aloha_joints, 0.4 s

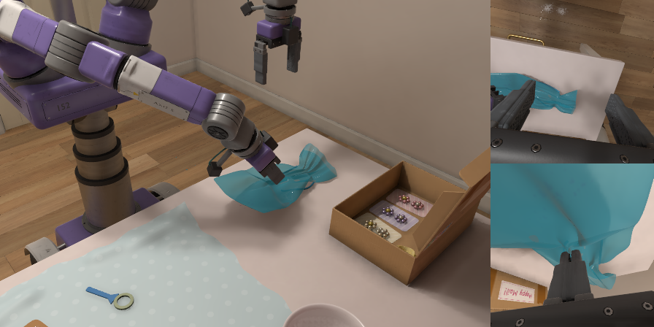R joints -2 90 35 45 -32 42 -56, 609 153 46, 11 56 -82, -98 20 0, 2. L joints 5 29 -4 95 -22 55 4, 482 274 219, 0 0 -100, 0 100 0, 94. Torso joints 216. Camera 1167 -445 637, -61 55 -57, 67 74 0
[0.082, 0.514, -0.071, 1.652, -0.384, 0.961, 0.076, 1.00, -0.042, 1.562, 0.607, 0.786, -0.552, 0.738, -0.974, 0.02, 0.216]

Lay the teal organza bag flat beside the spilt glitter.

[0.083, 0.515, -0.070, 1.650, -0.383, 0.962, 0.075, 1.00, -0.066, 1.658, 0.615, 0.670, -0.546, 0.746, -1.020, 0.44, 0.216]
